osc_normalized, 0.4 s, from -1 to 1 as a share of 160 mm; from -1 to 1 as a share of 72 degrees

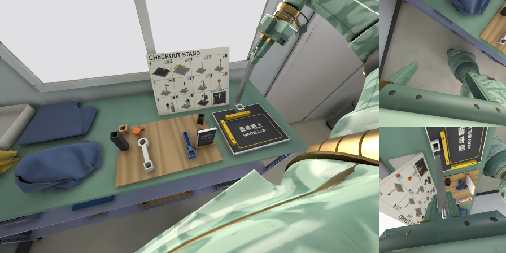R 459 -496 305, 11 39 -91, -96 27 0, 20. L 275 366 346, 0 0 -100, 0 -100 0, 110. Base. Head -30 52. Camera 153 -38 529, 53 -31 -79, -51 -86 0

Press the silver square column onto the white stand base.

[-0.054, -0.181, -0.146, 0.000, 0.000, 0.000, 0.99, 0.000, -0.002, 0.001, 0.000, 0.000, 0.000, -1.00, 0.000, 0.000, 0.000, 0.000, 0.000]
